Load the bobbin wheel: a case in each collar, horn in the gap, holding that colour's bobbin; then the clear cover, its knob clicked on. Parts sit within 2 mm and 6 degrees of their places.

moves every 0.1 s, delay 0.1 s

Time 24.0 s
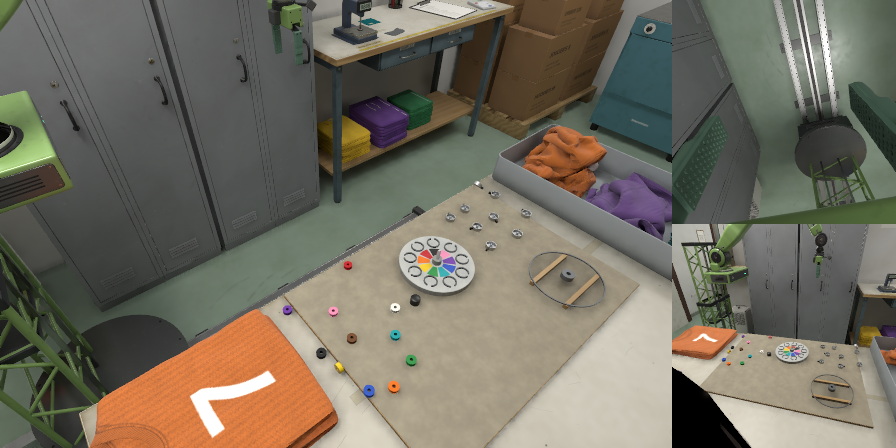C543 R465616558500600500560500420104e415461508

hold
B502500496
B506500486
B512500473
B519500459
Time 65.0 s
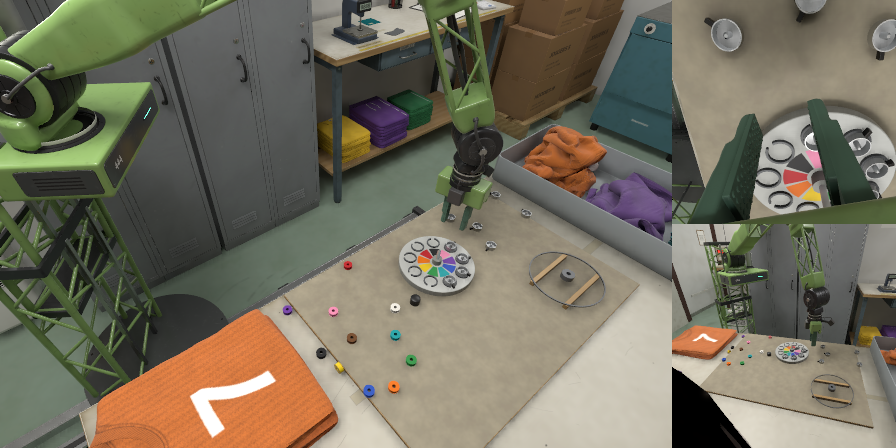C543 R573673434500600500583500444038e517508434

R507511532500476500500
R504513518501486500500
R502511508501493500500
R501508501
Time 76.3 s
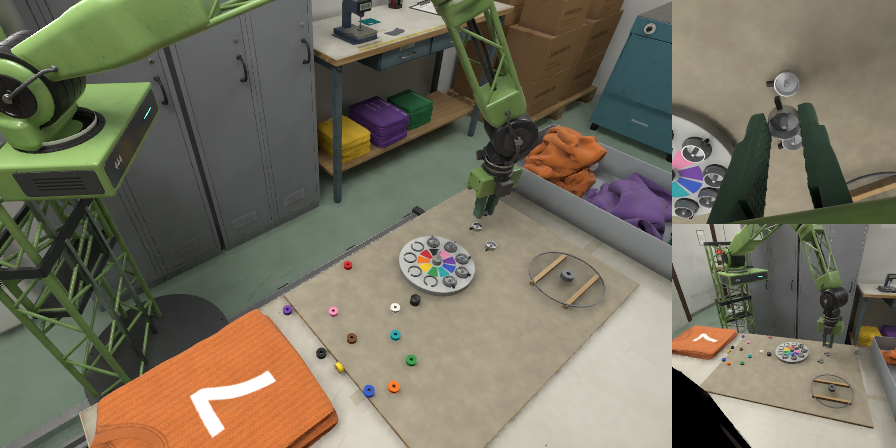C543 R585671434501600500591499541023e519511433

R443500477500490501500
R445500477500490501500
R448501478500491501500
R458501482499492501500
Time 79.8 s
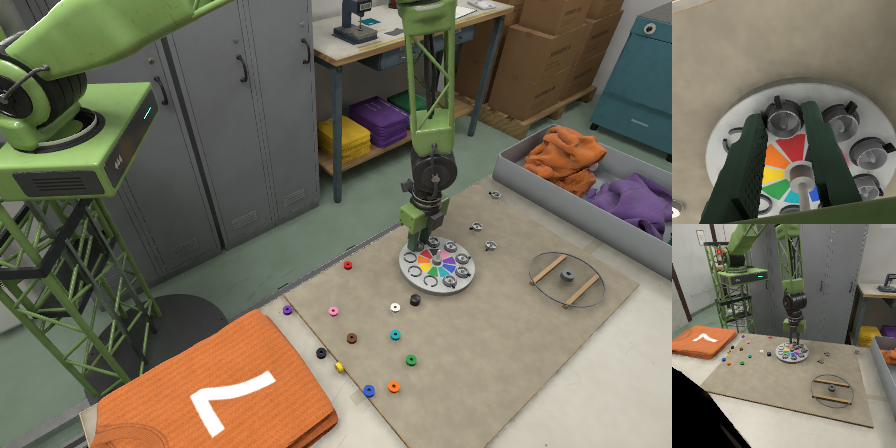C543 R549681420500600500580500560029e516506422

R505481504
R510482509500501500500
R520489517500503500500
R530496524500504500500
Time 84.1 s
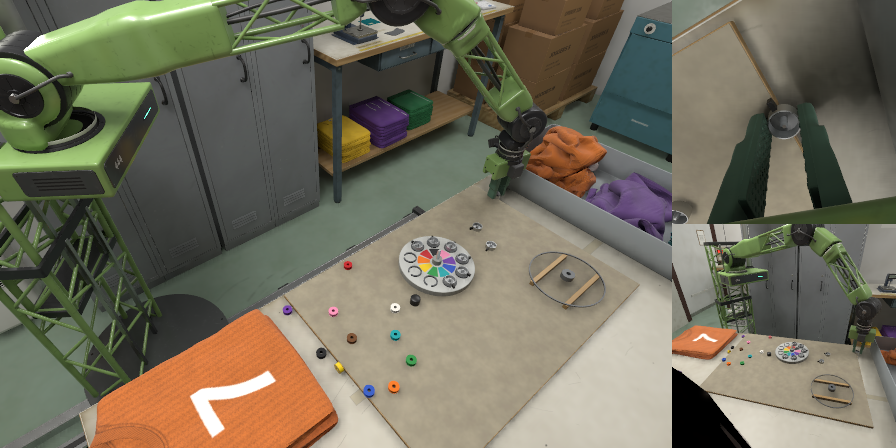C543 R613683472501600500590499543023e527542459

R490469491500498501500
R481474483500495501500
R472485476500493500500
R464494469500491500500
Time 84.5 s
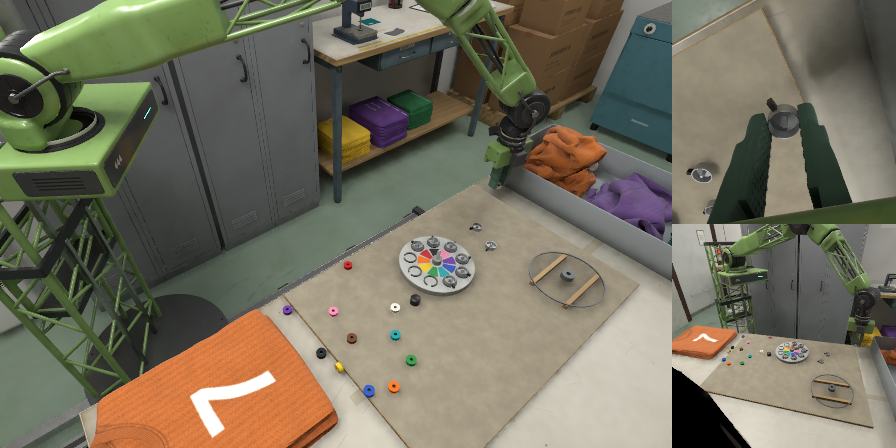C543 R609673468500600500588500547023e524531456

R459497463500490501500
R456500461499490501500
R455501461499490501500
R455499461500489500500
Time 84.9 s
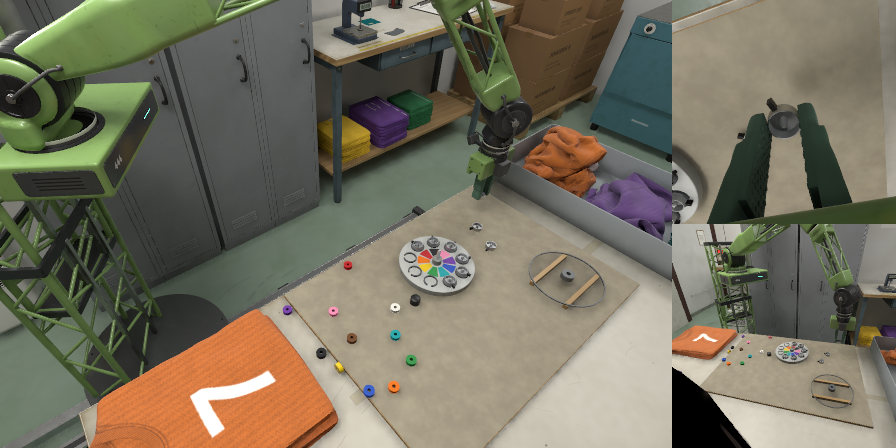C543 R590672452500600500580500560023e520514445

R456499461500489500500
R456500461500490501500
R456500461500490501500
R455501461500489501500
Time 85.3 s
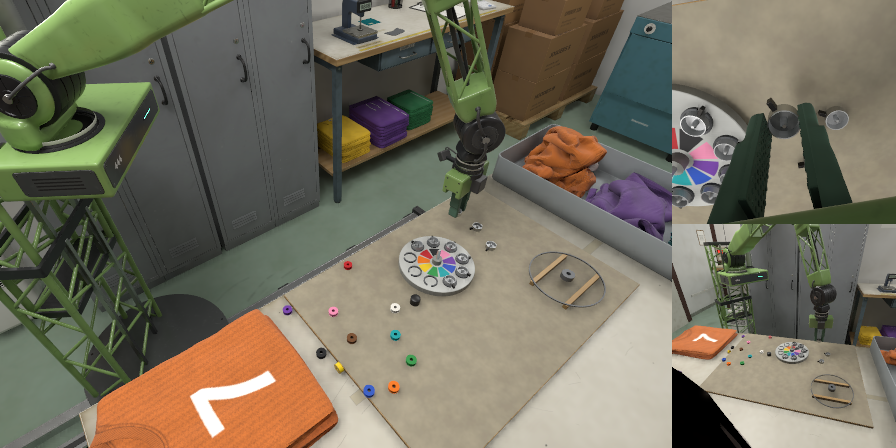C543 R573671437501600500571499570023e517507436

R456500461500489501500
R458500463499490501500
R460500465499491500500
R468501472500493500500
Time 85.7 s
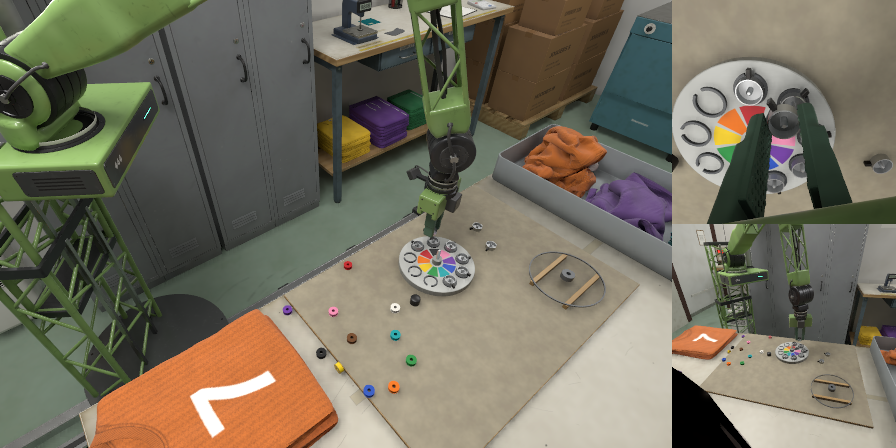C543 R552672419500600500558500582023e513499420

R477503479500494500500
R487507488
R493509495
R498506499500500501500
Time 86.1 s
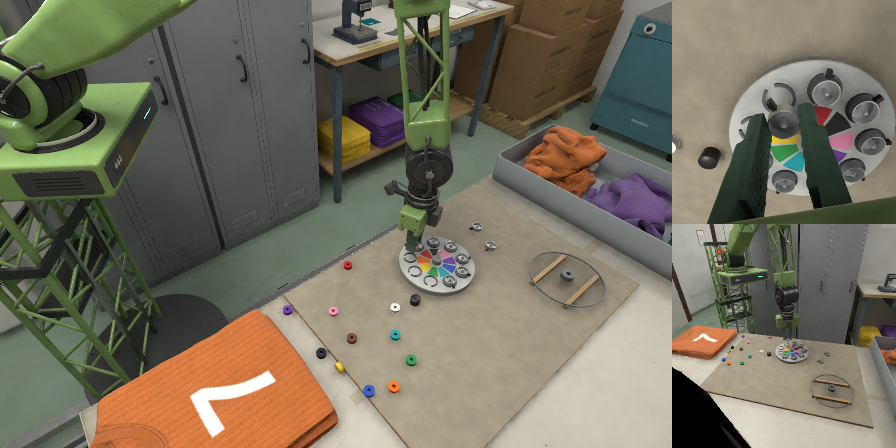C543 R544673411501600500552500586023e512498415

hold
hold
hold
R501506499
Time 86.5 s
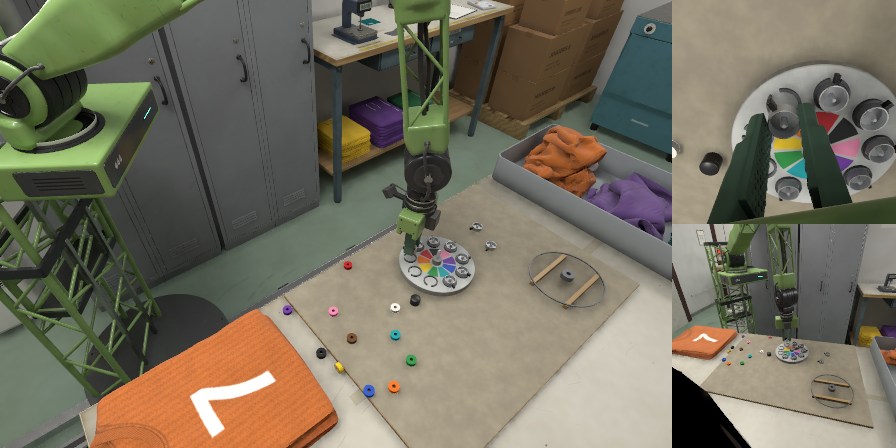C543 R543674411500600500552500586023e512500415

R500511499
R500512500
R500510500
R500507500
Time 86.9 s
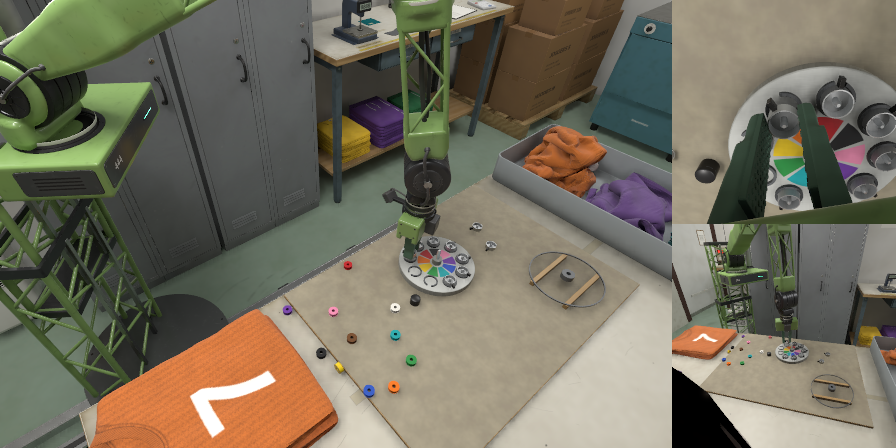C543 R543678411500600500552500586023e514503414

R500506500
R500503500
R500503500
hold
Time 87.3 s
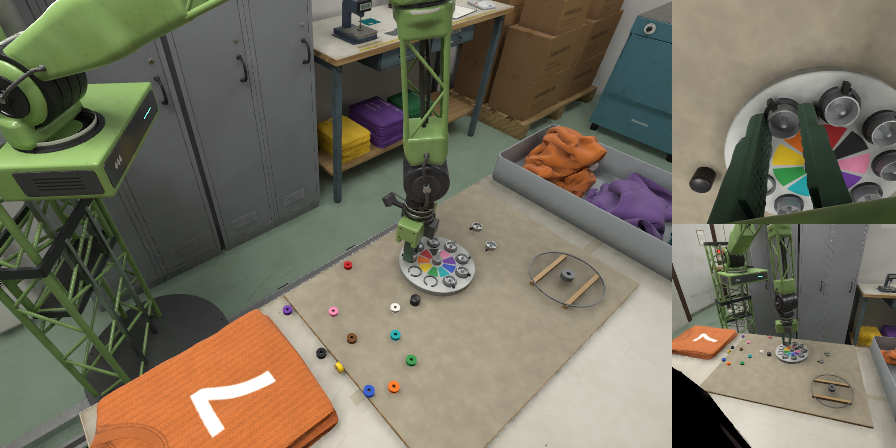C543 R543680411500600500552500586023e515505414

hold
hold
R500499500500500500510
R500499500500500500507
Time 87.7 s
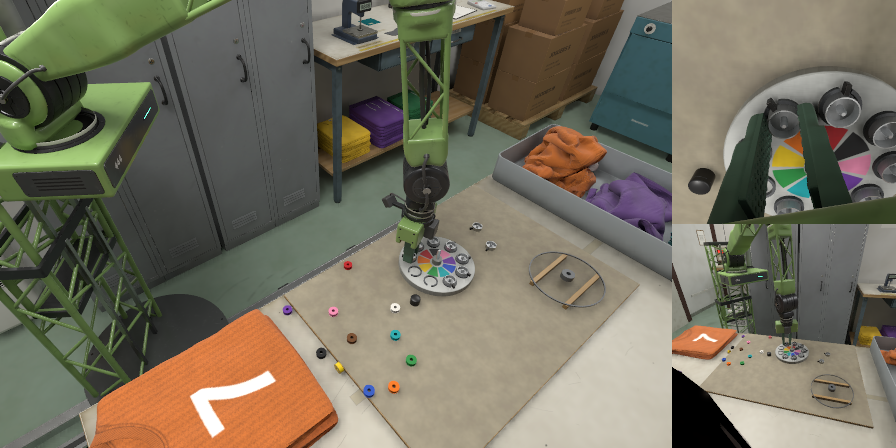C543 R544681411500600500552500586023e515505414

hold
hold
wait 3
R500492500
R500484501500501500508
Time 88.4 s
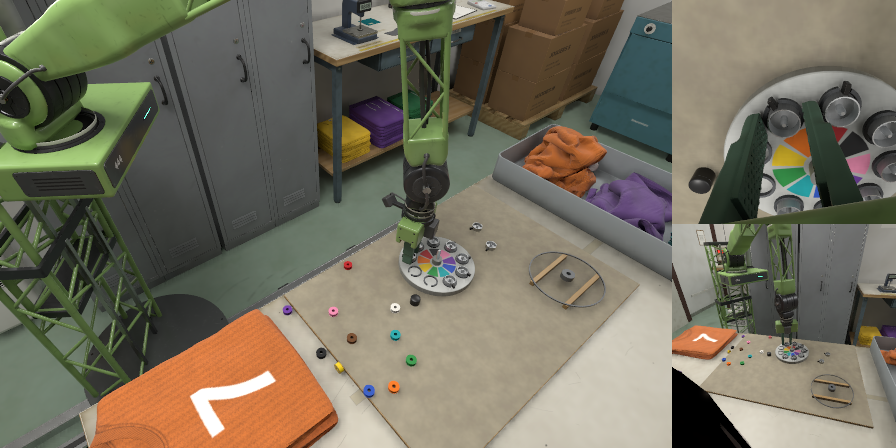C543 R543680411500600500552500586030e515504414

R503474502500505499500
R508471505500511500500
R516477509500522500500
R522488514500532500500
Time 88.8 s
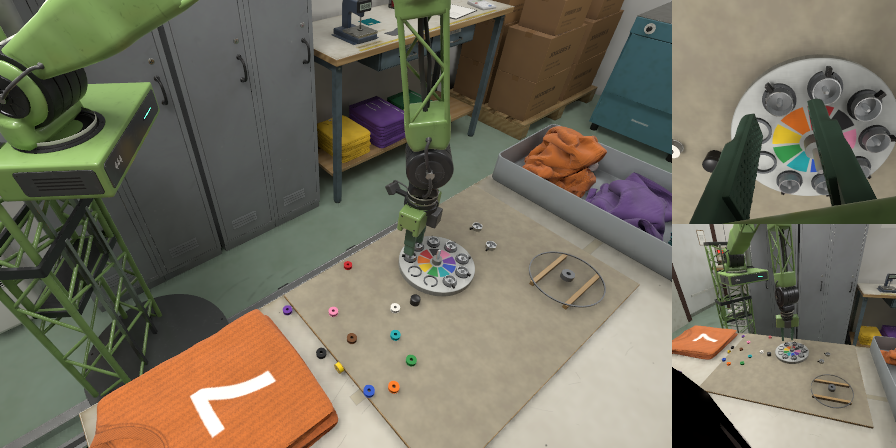C543 R545671412500600500558500581038e511497416

R526497516500537500500
R527499516500538500500
R527500516500539500500
R527501516500539500500
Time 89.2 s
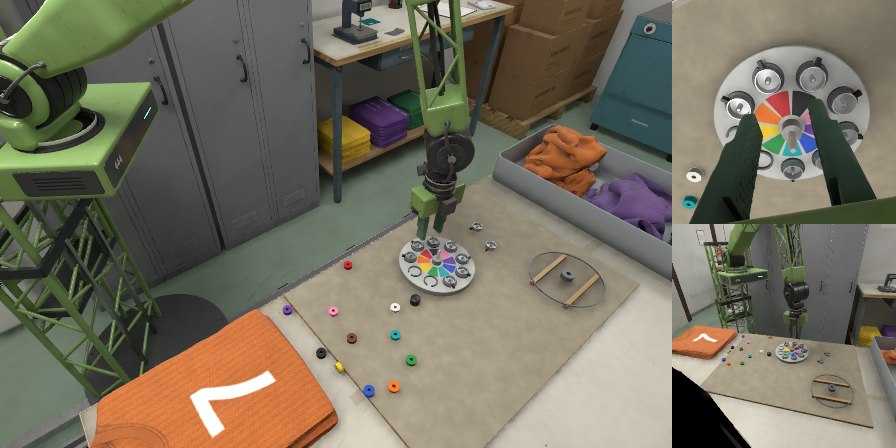C543 R557668419500600500593500536038e512498423

R527501516500539500500
R527500516500539499500
R527500516500539499500
R527500517500539500500
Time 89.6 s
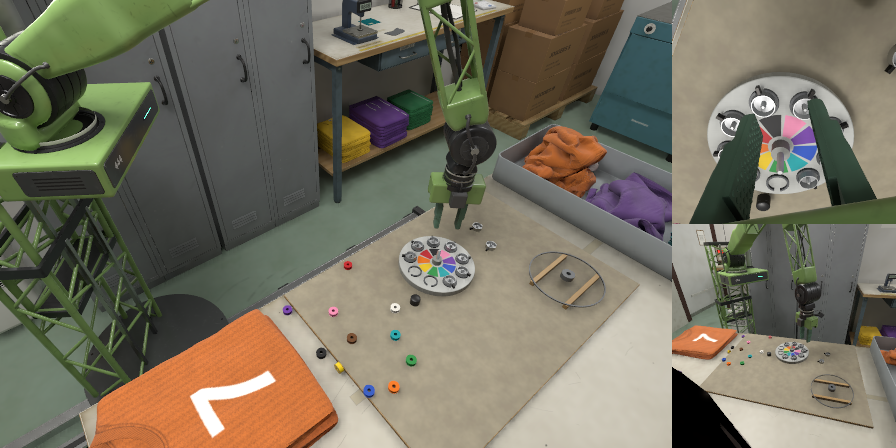C543 R567668425500600500599500486038e514502427

R527501516500539500500
R527502516500539500500
R527505516500539499500
R527510516500539499500
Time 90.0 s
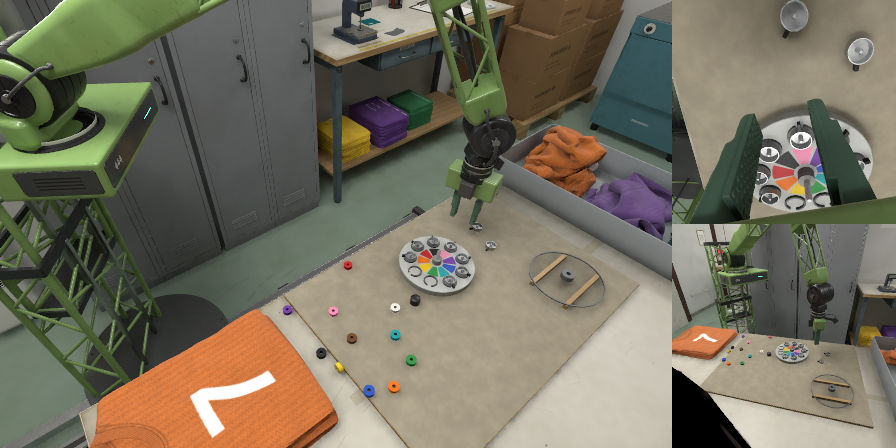C543 R578668432500600500575500434038e517507432

R526514515500538500500
R522518513501533500500
R516520510500525499500
R510516506500514499500
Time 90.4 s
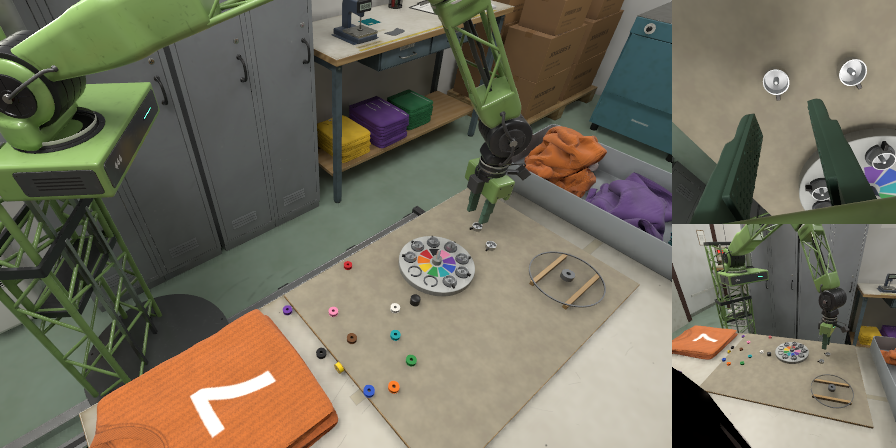C543 R590675439499600500526500403038e522520437

R504509503500506499500
R501504500
R500501500500500500500
hold
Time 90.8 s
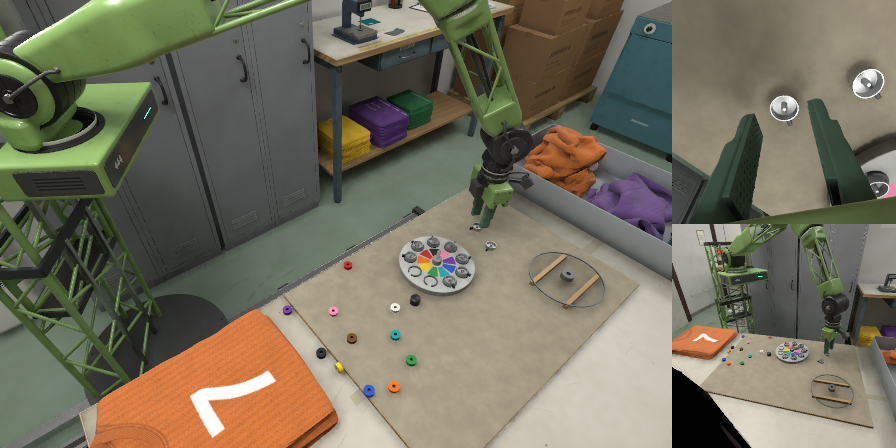C543 R592679440500600500517500402038e523522438

hold
R500506500500499500500
R500512500500498500500
R500515500
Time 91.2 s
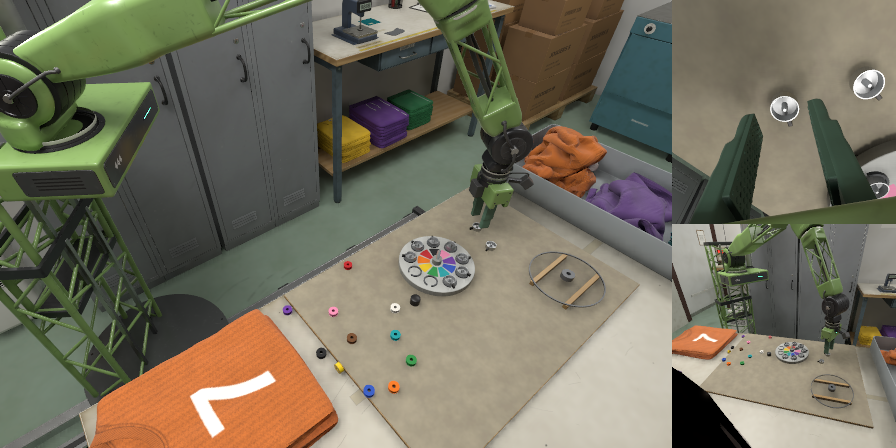C543 R592679440500600500518500402038e523523438

R500512500
R500508500
R500505500
hold
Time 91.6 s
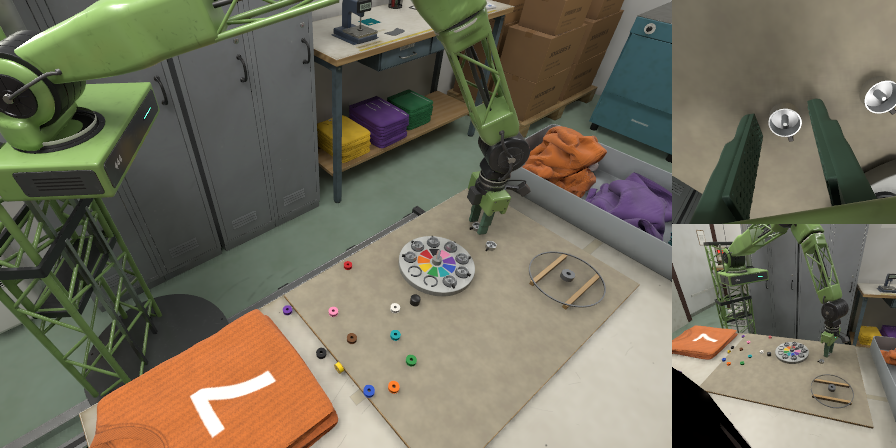C543 R592684440500600500519500402038e525527438

R500500500500499500480
hold
hold
hold
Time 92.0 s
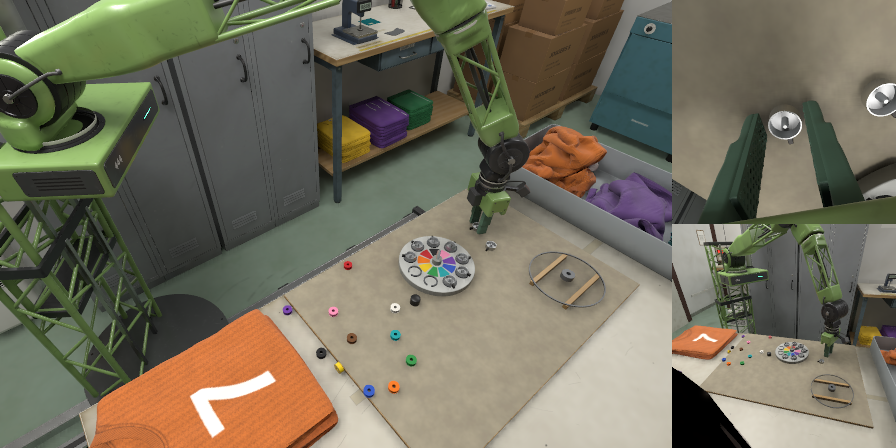C543 R592685440500600500520500402025e525527438

hold
hold
R500492500500501500494
R499483499
R494469495500499500500
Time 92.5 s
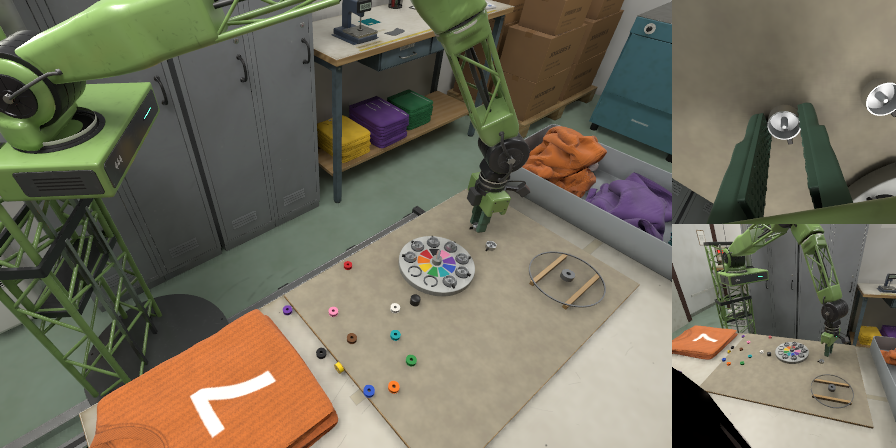C543 R592684440500600500520500402023e524526438

R489460490500497500500
R478459481500496500500
R467467473500495501500
R459480466500493501500
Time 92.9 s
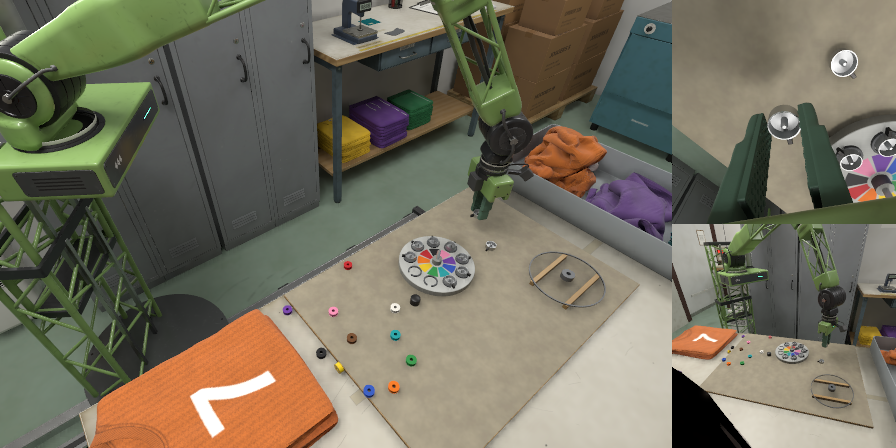C543 R587669435501600500523499403023e519512435

R454491461500492501500
R452498459500492500500
R451501459500492500500
R452503460500492501500
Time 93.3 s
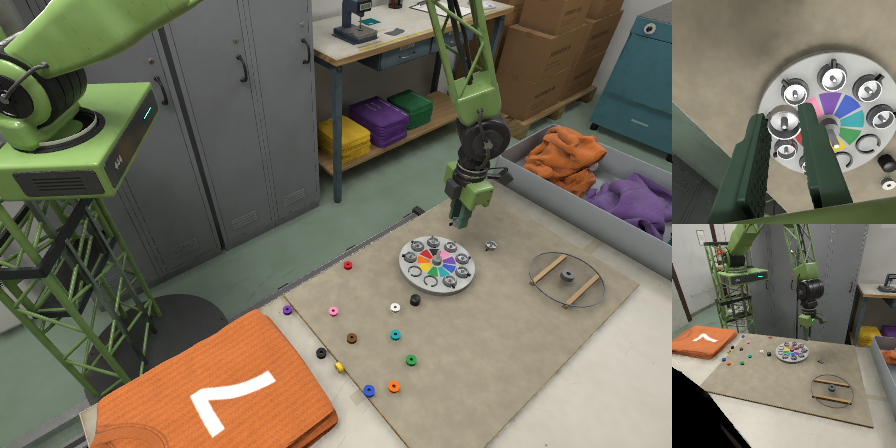C543 R568664420501600500533500406023e513499423

R455507462500493501500
R463516469500494501500
R472523477500495500500
R485523487
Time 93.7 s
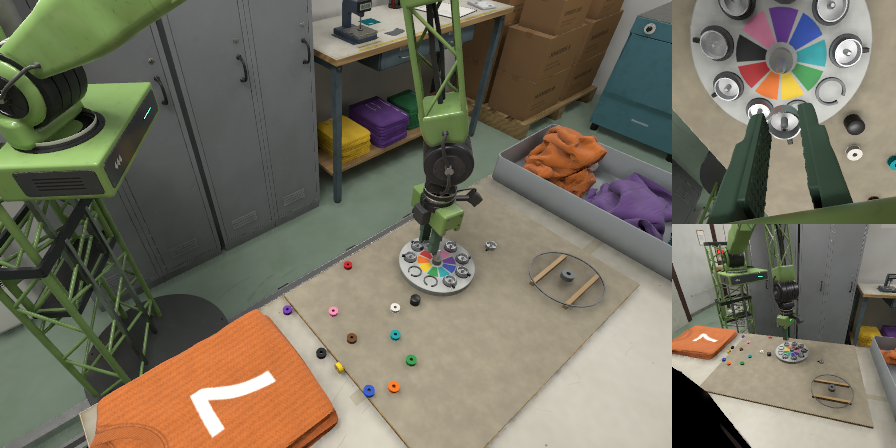C543 R549667404500600500543500410023e509495410

R493516494
R498508499
hold
hold
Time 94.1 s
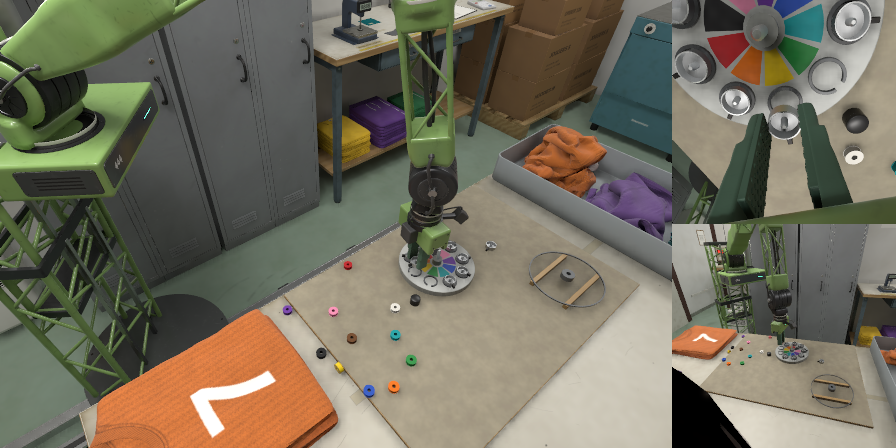C543 R545674400500600500545500411023e511500406

hold
R501506500
R501511499
R501513499500499500500
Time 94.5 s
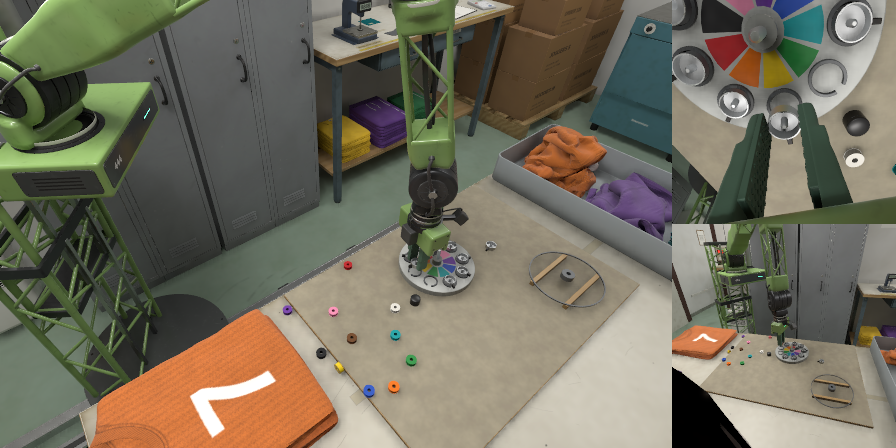C543 R545676400500600500545500411023e512501406

R500510500
R500507501
R500505500
R500503500
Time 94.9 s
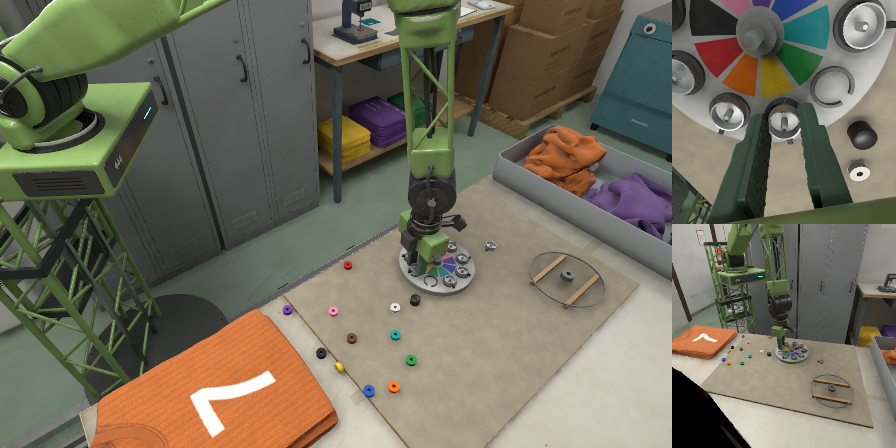C543 R545680400500600500546500411023e514505406

R500503500
hold
hold
hold
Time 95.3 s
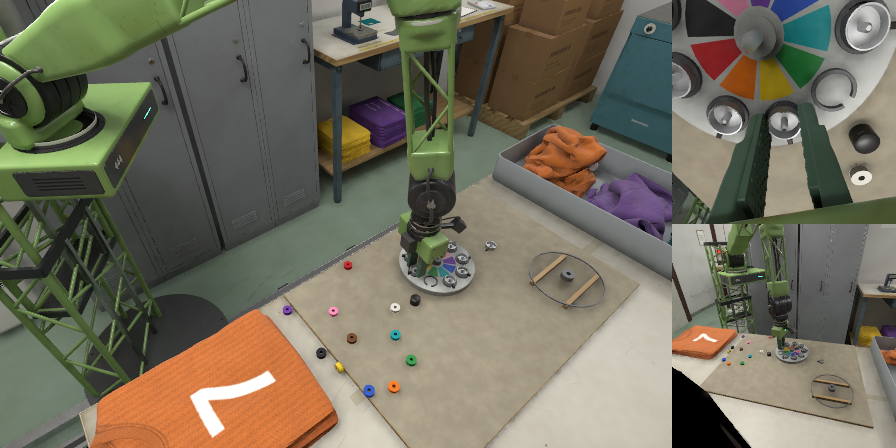C543 R545681400500600500546500411023e514506406

R500500500500500500510
R500500500500500500506
R500499500
hold
hold
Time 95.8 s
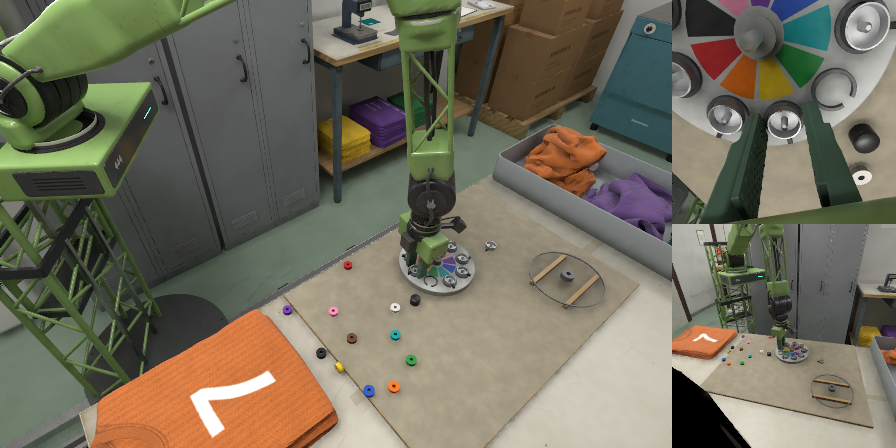C543 R545681400500600500546500411029e514506406

hold
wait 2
R500493500
R501484500500500500508
R505473502
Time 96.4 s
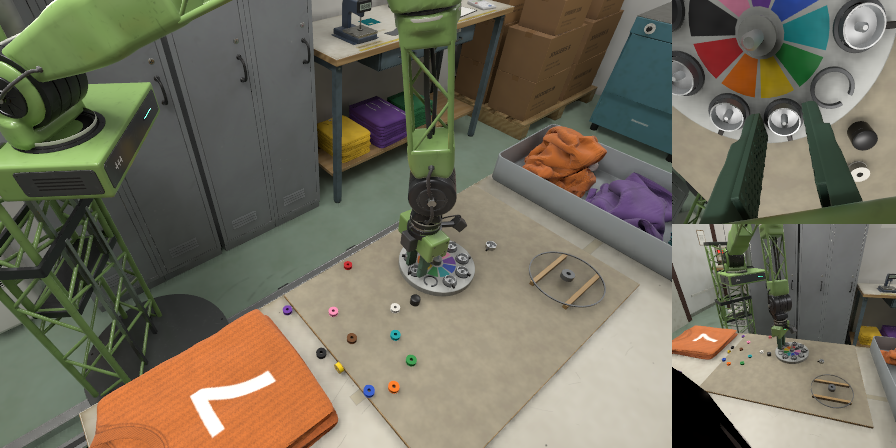C543 R545677400501600500546500411032e513503406

R511467505
R523471511
R534481516
R545493520
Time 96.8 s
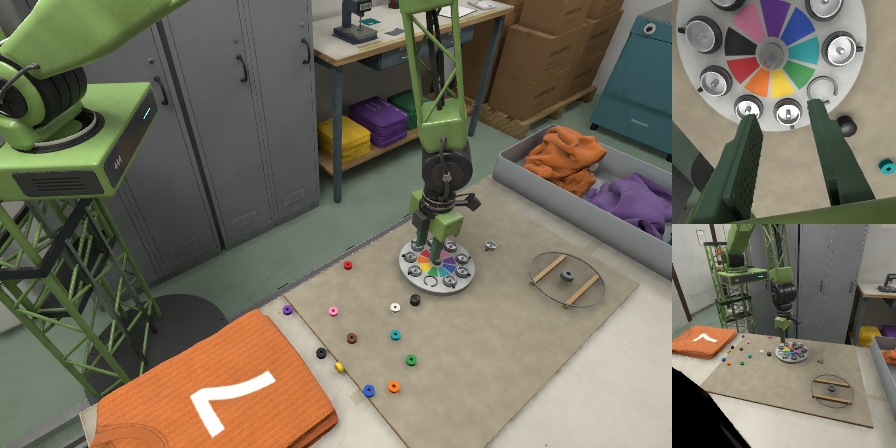C543 R554666405500600500546500411037e510496411

R551498522
R554500524
R554502523500500500500
R552508523
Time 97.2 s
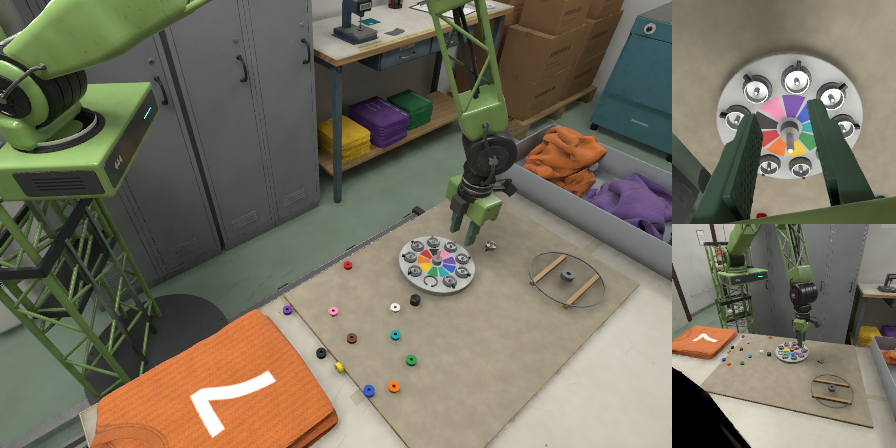C543 R577665414500600500546500411037e515504419

R549515521
R540524518
R529528513
R516524507
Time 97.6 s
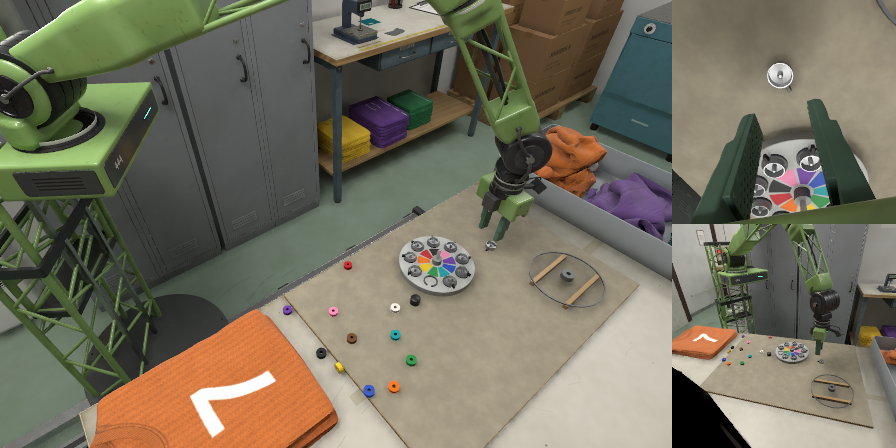C543 R592673421499600500546500411037e521516424

R507516503
R502507501
hold
hold
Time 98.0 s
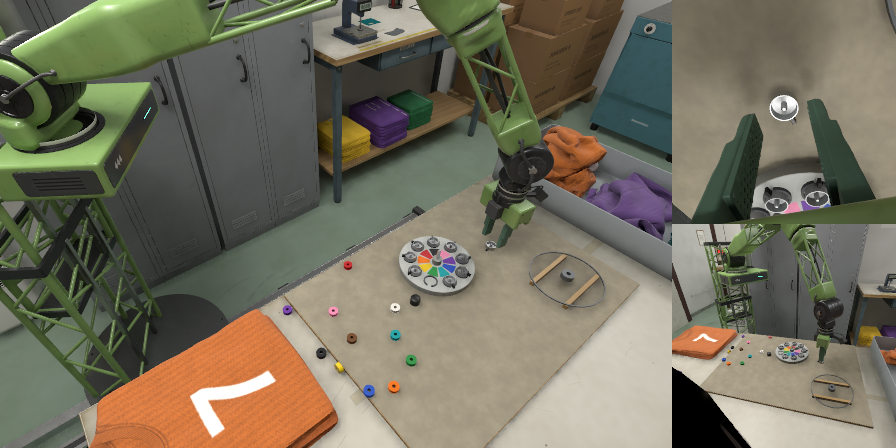C543 R596679423500600500546500411037e524525426

hold
hold
R500506500
R500512500
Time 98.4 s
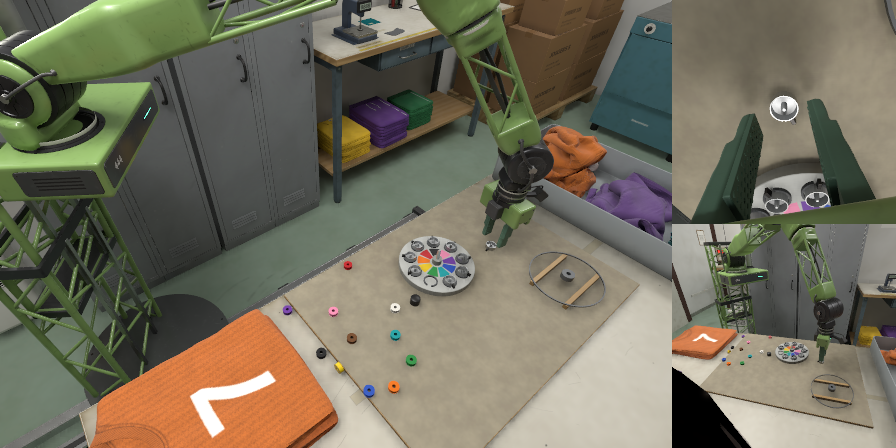C543 R596679423500600500546500411037e524525426

R500515500
R500513500
R499509500
R500505500
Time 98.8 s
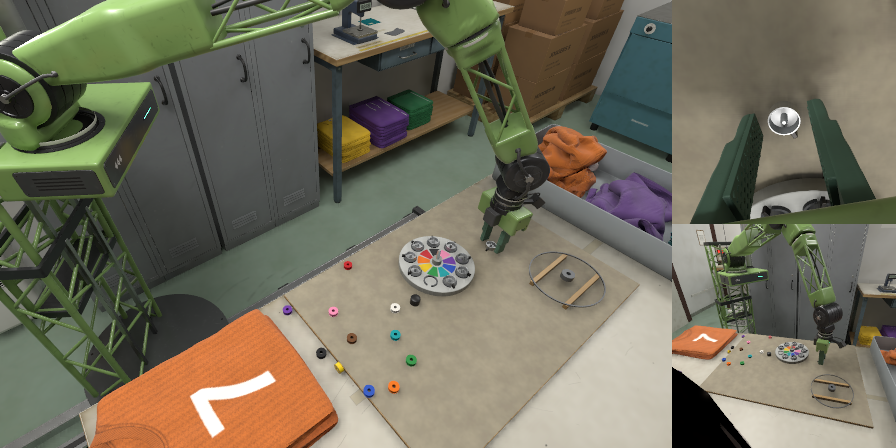C543 R596684423500600500546500411037e525529426

R500501500
R500500500500500500481
hold
hold
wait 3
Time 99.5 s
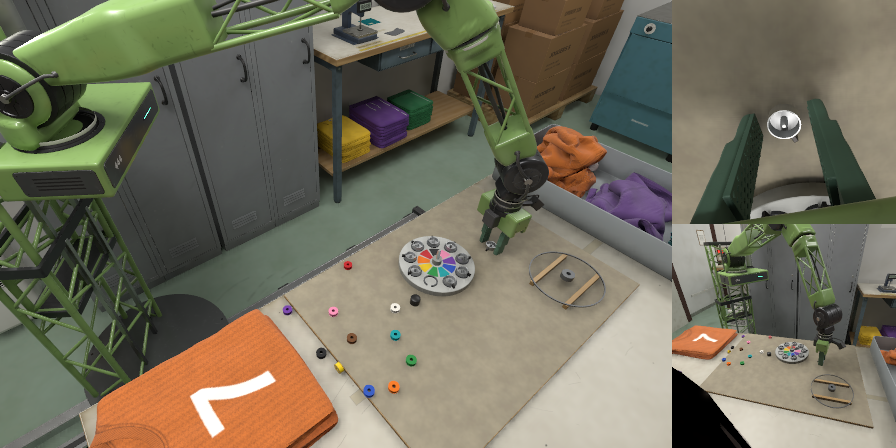C543 R596685423500600500546500411037e525530426

hold
hold
hold
hold
R500500500500500500495
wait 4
R500493500
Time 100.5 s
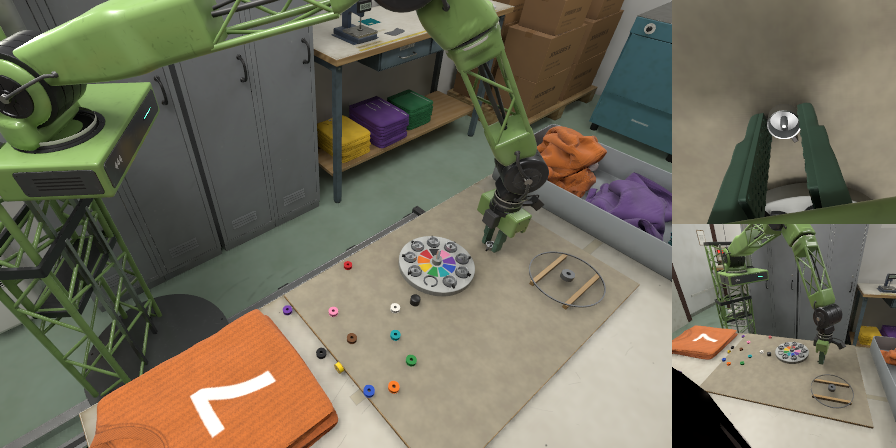C543 R596685423500600500546500411023e525530426

R499485499
R495473497500499500500
R490466493500497500500
R481464487500494500500
